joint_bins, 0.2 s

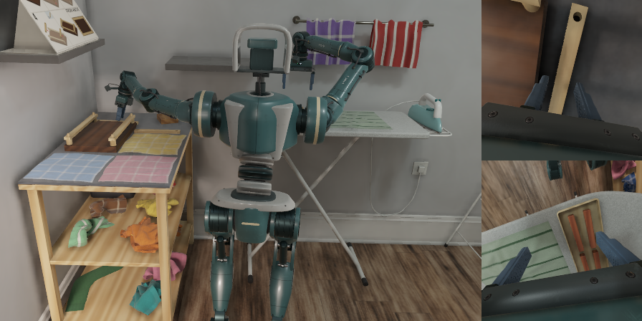R joints 143 35 -111 97 -47 97 -123, 389 -150 251, 0 0 -100, 0 100 0, 110. L joints 84 57 -54 25 -134 92 56, 458 723 36, -3 27 -96, 100 5 -1, 44. Torso joints 244. Base. Camera -1487 -74 660, 92 8 -39, 10 -99 3

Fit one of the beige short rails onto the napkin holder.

128 128 128 128 128 128 128 255 127 128 128 127 128 127 128 102 128 128 128 128
